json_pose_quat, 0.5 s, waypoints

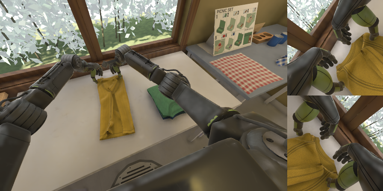R 689 -54 35, -2 -1 -100, 92 38 -2, 54, tips 15 12 124, 21 81 125, 4 82 125, -13 82 122, -28 84 109. L 699 62 35, 0 -1 -100, -86 51 -1, 51, tips 15 -14 124, 21 -80 125, 4 -80 125, -13 -80 122, -27 -82 110. Base. Head -20 52. Camera 95 -25 546, 57 -21 -79, -34 -94 0
{"right": {"position": [0.689, -0.054, 0.035], "rotation": [0.004, -0.556, -0.831, 0.008], "gripper": 0.054, "thumb": [0.015, 0.012, 0.124], "index": [0.021, 0.081, 0.125], "middle": [0.004, 0.082, 0.125], "ring": [-0.013, 0.082, 0.122], "little": [-0.028, 0.084, 0.109]}, "left": {"position": [0.699, 0.062, 0.035], "rotation": [0.002, 0.497, -0.868, 0.007], "gripper": 0.051, "thumb": [0.015, -0.014, 0.124], "index": [0.021, -0.080, 0.125], "middle": [0.004, -0.080, 0.125], "ring": [-0.013, -0.080, 0.122], "little": [-0.027, -0.082, 0.110]}, "base": [0.000, 0.000, 0.000], "head": [-0.348, 0.909]}

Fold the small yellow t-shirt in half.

{"right": {"position": [0.687, -0.062, 0.029], "rotation": [0.004, -0.520, -0.854, 0.009]}, "left": {"position": [0.698, 0.055, 0.028], "rotation": [0.003, 0.532, -0.847, 0.006], "thumb": [0.015, -0.013, 0.124]}}
